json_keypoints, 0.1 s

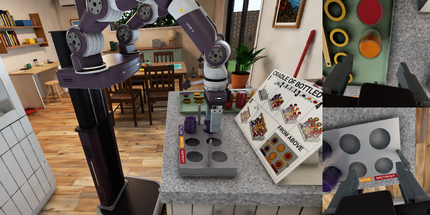R 535 -265 176, 0 0 -100, 19 -98 -1, 67. L 555 185 173, 1 0 -100, 3 -100 0, 78. Base. Camera 512 -791 480, -25 87 -43, 97 25 -6
{"right": {"points": [535.0, -266.0, 296.0, 526.5, -222.8, 176.2, 543.1, -308.0, 175.8]}, "left": {"points": [554.2, 185.1, 292.6, 556.4, 135.9, 172.8, 553.6, 233.5, 172.4]}, "base": [0.0, 0.0, 0.000]}

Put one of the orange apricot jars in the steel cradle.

{"right": {"points": [535.1, -265.9, 296.0, 526.5, -222.7, 176.3, 543.1, -307.9, 175.8]}, "left": {"points": [560.0, 200.6, 270.9, 561.1, 152.5, 150.7, 560.4, 250.1, 151.2]}}
